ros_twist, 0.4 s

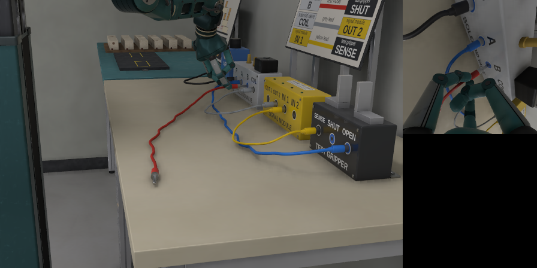R 449 262 879, 46 -9 -88, 52 -78 35, 12, tips 0 -6 147, -19 -11 99, -13 8 151. Base. Camera 65 -1067 1145, 21 93 -29, 98 -22 1

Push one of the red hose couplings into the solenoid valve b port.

twist: {linear: {x: 0.023, y: 0.000, z: 0.001}, angular: {x: 0.00, y: -0.35, z: 0.00}}
gripper: {position: 0.000}
thumb: {thumb_x: 0.000, thumb_y: 0.000, thumb_z: 0.000}
index: {index_x: 0.000, index_y: 0.000, index_z: 0.000}
middle: {middle_x: 0.000, middle_y: 0.000, middle_z: 0.000}
cmd_vel: {linear: {x: 0.000, y: 0.000}, angular: {z: 0.000}}
